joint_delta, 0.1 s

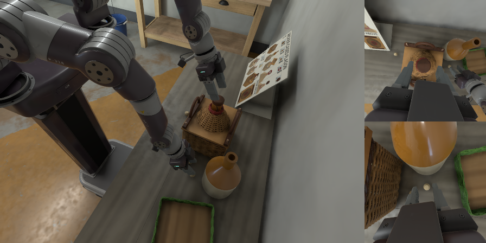R joints -15 66 26 75 1 -15 0, 552 -61 82, 46 12 -88, 24 -97 -1, 38. L joints -5 33 16 102 -2 0 1, 556 144 301, 47 -4 -88, -10 -100 0, 60. Torso joints 888. Base. Camera 603 -359 766, -19 56 -80, 93 38 4

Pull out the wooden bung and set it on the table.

R500501500499500501500500 L500530507471528493472500 B500500500
